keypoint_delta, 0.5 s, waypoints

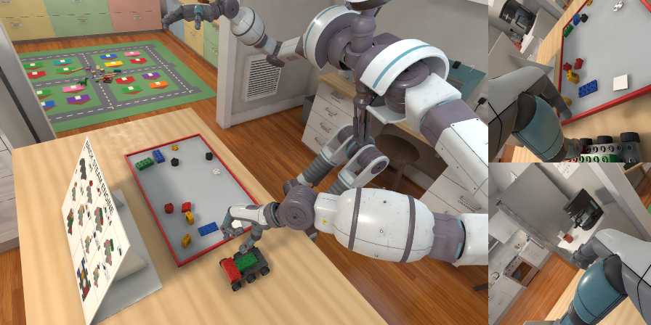R -218 326 1139, -26 25 -93, -95 9 29, 119, tips 21 -14 152, 30 130 154, 6 130 155. L 44 688 409, -24 93 -26, 81 5 -59, 21, tips 21 -29 153, 22 -87 155, 8 -54 92. Base. Camera 783, 7 67 74, 99 -10 0

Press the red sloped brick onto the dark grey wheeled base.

R500500500t500500500 L439498549549500501534500460t500500500i500500500m500500500 B500500500
